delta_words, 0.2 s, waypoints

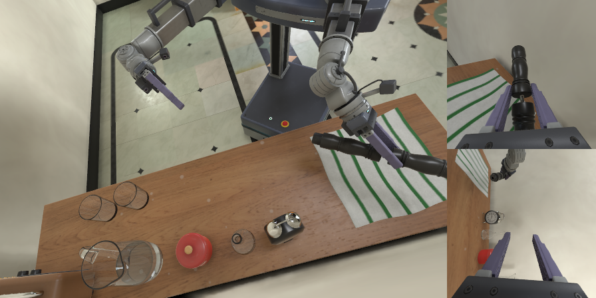R -220 444 367, 67 0 -74, -13 -98 -12, 48. L 297 549 205, 59 45 -67, -47 -48 -74, 40. Camera 723, -18 89 43, 98 20 0

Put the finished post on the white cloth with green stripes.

R right 0 L right 34 down 23 away 15 tipaway 13 tipright 4 close 10
